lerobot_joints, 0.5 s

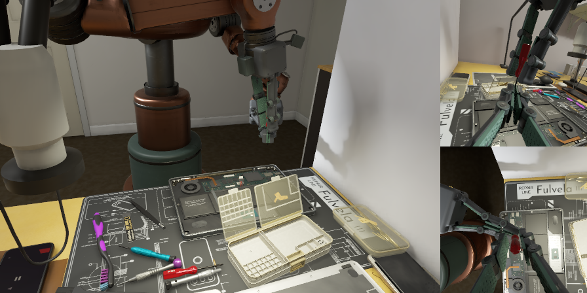R joints 7 38 -29 115 39 -86 -10, 455 -262 177, 15 18 -97, 77 -64 0, 24. L joints 20 -5 -32 49 119 -43 55, 457 -247 132, 26 -96 -5, -96 -26 -7, 1. Torso joints 632. Camera 570 -888 422, -31 84 -45, 93 36 3
{"right_j1.pos": 7.4, "right_j2.pos": 38.0, "right_j3.pos": -28.8, "right_j4.pos": 115.1, "right_j5.pos": 39.4, "right_j6.pos": -86.1, "right_j7.pos": -10.0, "right_grip.pos": 17, "left_j1.pos": 19.7, "left_j2.pos": -5.2, "left_j3.pos": -32.4, "left_j4.pos": 49.3, "left_j5.pos": 118.7, "left_j6.pos": -43.0, "left_j7.pos": 55.0, "left_grip.pos": 1, "t1.pos": 631.7}

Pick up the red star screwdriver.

{"right_j1.pos": 13.0, "right_j2.pos": 36.6, "right_j3.pos": -32.8, "right_j4.pos": 112.3, "right_j5.pos": 38.7, "right_j6.pos": -94.6, "right_j7.pos": -6.6, "right_grip.pos": 0, "left_j1.pos": 19.7, "left_j2.pos": -5.2, "left_j3.pos": -32.3, "left_j4.pos": 49.2, "left_j5.pos": 118.7, "left_j6.pos": -43.1, "left_j7.pos": 55.0, "left_grip.pos": 0, "t1.pos": 631.7}
